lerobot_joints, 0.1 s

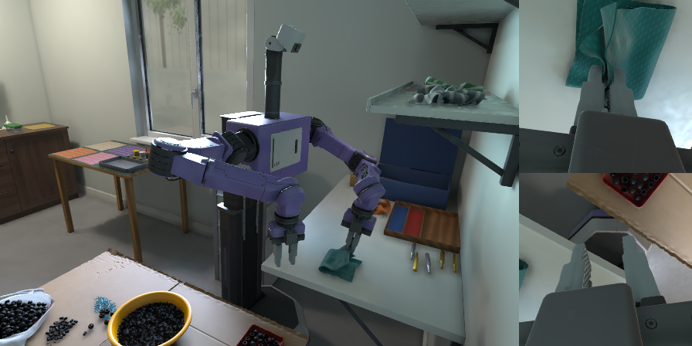R joints 148 79 20 128 -64 -88 102, 384 -327 110, 0 1 -100, -55 -84 -1, 33. L joints 70 2 103 72 -66 -114 28, 474 -87 82, -13 -8 -99, -96 -22 15, 9. Torso joints 753. Base. Camera 842 -967 651, -62 71 -33, 75 67 2
{"right_j1.pos": 148.0, "right_j2.pos": 78.7, "right_j3.pos": 19.9, "right_j4.pos": 128.4, "right_j5.pos": -64.0, "right_j6.pos": -88.0, "right_j7.pos": 102.3, "right_grip.pos": 36, "left_j1.pos": 69.8, "left_j2.pos": 1.8, "left_j3.pos": 102.7, "left_j4.pos": 71.8, "left_j5.pos": -66.5, "left_j6.pos": -114.2, "left_j7.pos": 28.3, "left_grip.pos": 9, "t1.pos": 752.8, "forward.pos": 0.0, "left.pos": 0.0, "turn_left.pos": 0.0}

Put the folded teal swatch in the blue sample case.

{"right_j1.pos": 148.1, "right_j2.pos": 78.7, "right_j3.pos": 19.9, "right_j4.pos": 128.4, "right_j5.pos": -64.0, "right_j6.pos": -88.1, "right_j7.pos": 102.2, "right_grip.pos": 36, "left_j1.pos": 73.9, "left_j2.pos": 5.2, "left_j3.pos": 102.0, "left_j4.pos": 80.7, "left_j5.pos": -63.4, "left_j6.pos": -116.4, "left_j7.pos": 43.3, "left_grip.pos": 5, "t1.pos": 752.4, "forward.pos": -0.2, "left.pos": 0.0, "turn_left.pos": 0.0}
